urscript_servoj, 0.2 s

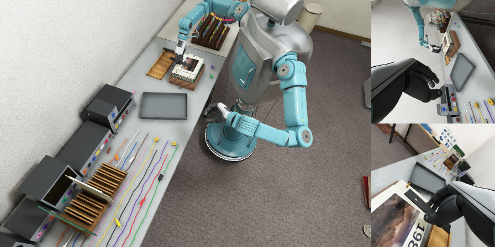R joints 44 73 -50 119 80 -51 -10, 422 -272 155, 0 0 -100, 65 76 -1, 18, tips 15 30 124, 23 63 126, 6 62 125. L joints 25 62 -1 109 114 -71 -93, 464 290 303, 61 -32 -73, 25 95 -21, 14, tips 15 -32 124, 24 -62 125, 6 -62 126. Torso joints 326. Base. Camera 779 797 1110, -21 -51 -83, -95 30 5
servoj([0.7712, 1.2798, -0.8684, 2.0836, 1.3878, -0.8919, -0.1811]) # right
rq_move(208) # right
set_thumb([0.015, 0.030, 0.124]) # right
set_index([0.023, 0.063, 0.126]) # right
set_middle([0.006, 0.062, 0.125]) # right
servoj([0.4449, 1.0765, -0.0128, 1.8949, 1.9921, -1.2453, -1.6232]) # left
rq_move(217) # left
set_thumb([0.015, -0.032, 0.124]) # left
set_index([0.024, -0.062, 0.125]) # left
set_middle([0.006, -0.062, 0.126]) # left
set_torso([0.326])
set_base([0.000, 0.000, 0.0000])

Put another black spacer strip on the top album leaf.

servoj([0.7943, 1.1645, -0.8885, 2.1410, 1.2332, -0.9582, -0.0189]) # right
rq_move(248) # right
set_thumb([0.016, 0.039, 0.121]) # right
set_index([0.023, 0.058, 0.124]) # right
set_middle([0.006, 0.057, 0.123]) # right
set_index([0.024, -0.061, 0.125]) # left
set_middle([0.006, -0.061, 0.125]) # left
